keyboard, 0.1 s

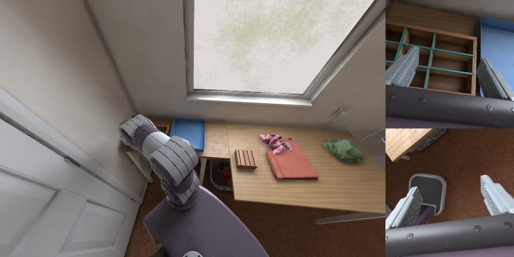R 437 511 -98, 17 92 35, 87 2 -49, 94. L -296 648 546, 7 63 77, 100 0 -9, 94. Base. Head 47 50. Camera 843, 0 76 65, 100 0 0

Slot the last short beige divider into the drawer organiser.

esc
